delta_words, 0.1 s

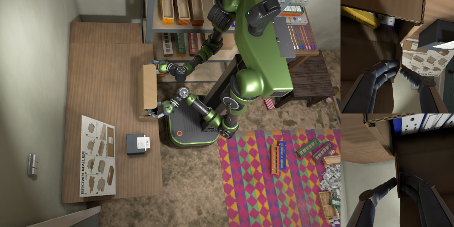R 34 1407 777, -93 35 0, -1 -2 -100, 0, tips 0 -7 144, 12 8 146, -12 7 146. L 62 1411 480, -92 36 -16, 18 2 -98, 0, tips 0 7 144, 12 -6 145, -12 -8 146. Base. Camera 2367, 13 94 32, 99 -13 0

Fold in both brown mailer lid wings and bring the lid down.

R right 17 down 26 tipnear 2 ccw 1 tipleft 17t500518490i500485492m500487493 L right 17 down 23 away 2 tipnear 2 tipleft 18t500481490i500512494m500518491 B500500500
